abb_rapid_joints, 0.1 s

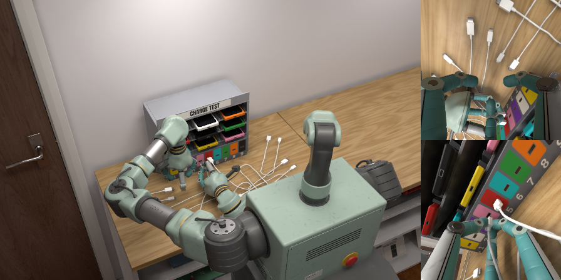R joints 41 6 -80 91 -11 -97 -65, 595 38 49, 99 -2 -13, -13 -1 -99, 2, tips 0 -13 145, 5 5 144, -4 5 145. L joints 75 30 -73 92 120 -123 -30, 535 153 89, 0 0 -100, 67 74 0, 48, tips 0 32 133, 28 -16 132, -28 -16 133. Torso joints 391. Base. Camera -544 495 1253, 69 -30 -66, -42 -91 -3
T_ROB_R: MoveAbsJ [41.0,6.2,-80.0,90.8,-11.5,-96.8,-65.3], vmax, fine, tool0;
T_ROB_R: g_MoveTo 2.1;
T_ROB_R: Set_thumb [0.0,-12.9,145.2];
T_ROB_R: Set_index [5.4,5.3,144.5];
T_ROB_R: Set_middle [-4.1,5.3,144.8];
T_ROB_L: MoveAbsJ [74.9,29.8,-72.8,91.7,119.7,-123.4,-30.5], vmax, fine, tool0;
T_ROB_L: g_MoveTo 47.8;
T_ROB_L: Set_thumb [0.0,31.7,132.7];
T_ROB_L: Set_index [27.9,-15.6,132.3];
T_ROB_L: Set_middle [-27.8,-16.0,132.8];
Set_torso [391.4];
Set_base [0.0,0.0,0.0];

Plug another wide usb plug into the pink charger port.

T_ROB_R: MoveAbsJ [42.1,6.0,-79.9,89.0,-11.2,-95.3,-65.3], vmax, fine, tool0;
T_ROB_R: g_MoveTo 46.3;
T_ROB_R: Set_thumb [0.0,21.6,119.5];
T_ROB_R: Set_index [-30.3,-17.3,102.7];
T_ROB_R: Set_middle [32.3,-18.4,101.1];
T_ROB_L: MoveAbsJ [74.9,29.8,-72.9,91.9,119.8,-123.4,-30.3], vmax, fine, tool0;
T_ROB_L: g_MoveTo 47.7;
T_ROB_L: Set_thumb [0.0,31.2,132.7];
T_ROB_L: Set_index [28.0,-15.6,132.2];
T_ROB_L: Set_middle [-28.4,-16.3,133.0];
Set_base [0.2,0.0,0.0];
